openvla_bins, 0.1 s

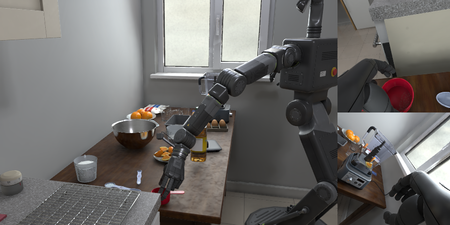R 715 -205 2058, -29 77 57, -79 -53 30, 31, tips 15 23 124, 21 70 126, 4 70 125, -13 71 121, -27 72 109. L -30 300 1193, -44 87 22, -3 -26 96, 90, tips 15 6 124, 24 -99 125, 7 -99 126, -10 -40 66, -22 -39 60. Base. Camera 653, -1 -96 -26

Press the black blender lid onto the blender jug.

128 128 128 128 128 128 83 128 128 128 128 128 128 128 128 128 128 128 128 128 128 128 129 111 126 129 130 127 225 128 124 128 128 131 128 127 131 128 128 128 128 128 128 128 128 128 128
